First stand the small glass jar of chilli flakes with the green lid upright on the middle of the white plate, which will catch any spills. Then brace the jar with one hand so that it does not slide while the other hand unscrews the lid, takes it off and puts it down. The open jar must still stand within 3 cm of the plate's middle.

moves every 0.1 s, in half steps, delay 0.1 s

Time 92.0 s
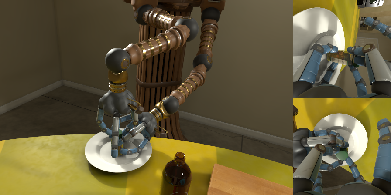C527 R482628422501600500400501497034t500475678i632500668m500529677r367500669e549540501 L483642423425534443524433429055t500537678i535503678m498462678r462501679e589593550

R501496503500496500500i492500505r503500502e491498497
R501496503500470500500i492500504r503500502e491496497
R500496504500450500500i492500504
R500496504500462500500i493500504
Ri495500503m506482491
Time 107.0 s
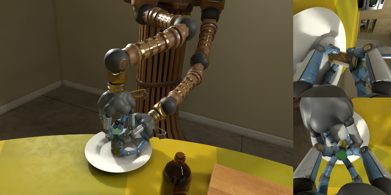C527 R481628422501600500463500407031t500474678i522509675m491524676r474492677e548539500 L482644421428534440526433431048t500533675i529506674m492465676r462497679e585591551

R506508502501484503500t498535476i460474467m521456465r547521462 Lt499474485m519543470
Rt498535477i460473467r547522462
Rt498535477i460472467m522456466r547523462
R505506504499488502500t497535476 Lt499474485i463480475m520544470r549515464
R505508504499478502500t497535476m523456465r547524461 Lt499474485i463479475
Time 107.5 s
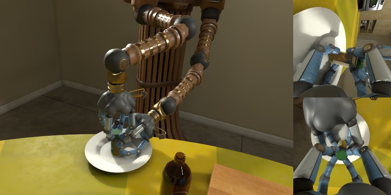C527 R481628422501600500467501405031t500474678i522509675m492524677r474493677e548539500 L482644421428534440526433431048t500533675i528506674m492465676r462497679e585591551

R506508502501468503500t497535476r547525461 Lt499474485
R506506502501466503500t497535476i459472466m524455464 Lt499474485i463478475m521544469
R506506502499468502500t497535476i459472466 Lt499474486
R506508502t497535476m518455464 Lt498474485i463477474r550516463
Rt497533477i454506466m489458470r524495483 Lt498473485r547516467
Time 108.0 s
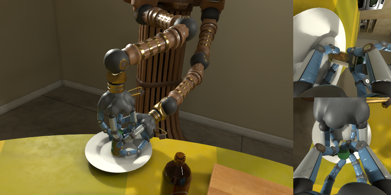C527 R481629422500600500486500401024t500479675i514474669m527522673r501523659e548539501 L483643421427534441526434430049t500534676i530506676m493466676r464498677e585591551

R510500497500494500500t498528481i470526478m476459472r500478507 Lt498472484i461476472m521543470
Rt498528481m474458471r490482516 Lt498472484
R510502497t499527482m473457471r495488508 Lt498472484m522543470
R510500497t499520487i474516482m480462476r500498500 Lt498474485i464475474m523540472r544517469
R508496496500502500500t500507497i491505496m495486495r503503497 Lt498479489i470474480m524533479r537518476
